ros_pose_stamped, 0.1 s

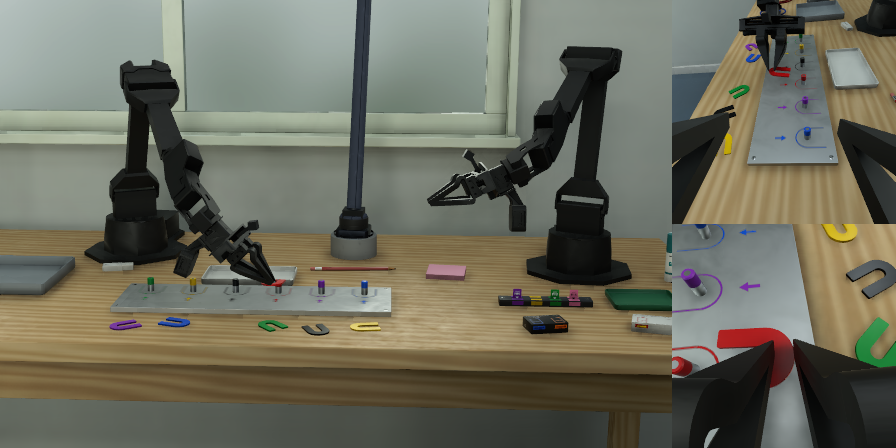R 412 -98 58, -1 69 -73, 100 4 3, 12. L 328 194 191, 17 -89 -42, -98 -12 -15, 66. Camera 2115 298 562, -96 -15 -23, -16 99 0
right_pose: {position: {x: 0.4122, y: -0.0977, z: 0.0575}, orientation: {x: -0.640, y: -0.673, z: -0.265, w: 0.259}}
right_gripper: {position: 0.0116}
left_pose: {position: {x: 0.3282, y: 0.1939, z: 0.1911}, orientation: {x: 0.604, y: -0.589, z: 0.440, w: 0.308}}
left_gripper: {position: 0.0660}

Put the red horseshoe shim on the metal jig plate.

right_pose: {position: {x: 0.4071, y: -0.0957, z: 0.0461}, orientation: {x: -0.615, y: -0.702, z: -0.239, w: 0.269}}
right_gripper: {position: 0.0084}
left_pose: {position: {x: 0.3280, y: 0.1940, z: 0.1909}, orientation: {x: 0.604, y: -0.589, z: 0.439, w: 0.308}}
